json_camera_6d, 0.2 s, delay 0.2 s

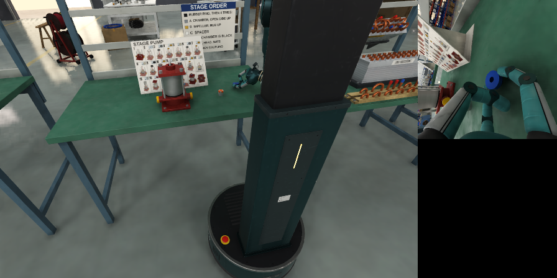R 168 -353 1279, -74 11 66, 43 83 35, 40, tips 0 29 106, 27 15 155, -22 13 154. Base. Camera 1328, -3 -79 -62
{"arm": {"position": [0.168, -0.353, 1.279], "rotation": [0.515, -0.541, 0.665, 0.430, 0.834, 0.346], "gripper": 0.040, "thumb": [0.000, 0.029, 0.106], "index": [0.027, 0.015, 0.155], "middle": [-0.022, 0.013, 0.154]}, "base": [0.000, 0.000, 0.000]}

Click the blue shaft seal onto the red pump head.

{"arm": {"position": [0.167, -0.354, 1.279], "rotation": [0.515, -0.541, 0.665, 0.430, 0.834, 0.346], "gripper": 0.054, "thumb": [0.000, 0.029, 0.105], "index": [0.036, 0.021, 0.155], "middle": [-0.032, 0.019, 0.153]}, "base": [0.000, 0.000, 0.000]}
